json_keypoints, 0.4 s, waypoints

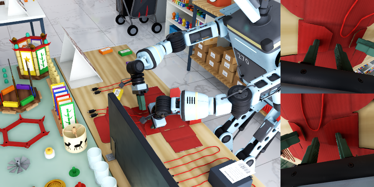R 662 -75 32, 1 54 -84, -1 -84 -54, 37. L 662 48 31, 1 -54 -84, 0 -84 54, 35. Base. Camera 1136 1114 987, -30 -77 -56, -94 35 1
{"right": {"points": [661.4, -139.5, 133.7, 662.5, -50.9, 47.9, 661.9, -99.2, 17.1]}, "left": {"points": [661.4, 113.1, 132.2, 662.5, 25.1, 46.1, 662.3, 71.8, 16.3]}, "base": [0.0, 0.0, 0.000]}

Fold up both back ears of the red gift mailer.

{"right": {"points": [652.4, -145.9, 175.7, 653.1, -57.8, 89.3, 652.5, -106.5, 58.8]}, "left": {"points": [652.2, 118.7, 173.3, 652.9, 31.1, 86.6, 652.7, 78.5, 56.8]}, "base": [0.0, 0.1, 0.000]}
